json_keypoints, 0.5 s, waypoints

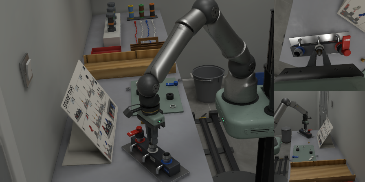R 461 358 900, 0 0 -100, 52 -86 0, 20. Base. Camera 488 1516 1710, 1 -89 -46, -100 3 -8
{"arm": {"points": [461.8, 358.3, 1020.4, 451.0, 374.9, 900.4, 471.5, 340.9, 900.4]}, "base": [0.0, 0.0, 0.000]}

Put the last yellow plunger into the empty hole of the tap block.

{"arm": {"points": [469.7, 287.9, 1069.9, 458.2, 306.5, 949.9, 480.6, 268.9, 949.9]}, "base": [0.0, 0.1, 0.000]}
